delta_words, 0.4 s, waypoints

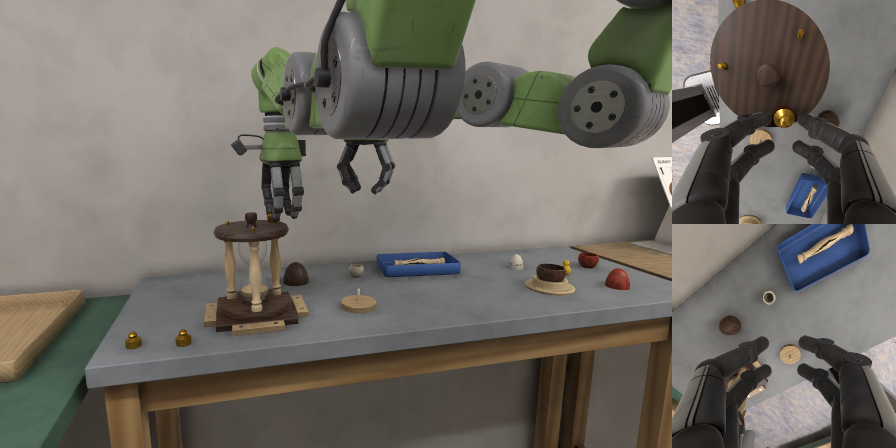R 64 107 947, -1 100 0, 95 0 -31, 32, tips 19 -24 146, 18 24 146, -18 24 146, -18 -23 146. L -105 141 842, 0 100 0, -38 0 93, 28, tips 19 22 147, 18 -22 147, -18 -19 146, -18 18 146. Base. Camera 334, 0 20 98, 100 1 0

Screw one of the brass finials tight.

R right 0 open 1t500499500i500500500m500499500r500500500 L left 12 down 1 away 10 ccw 56 close 1t500500500i500500500m500498500r500503501 B500500500
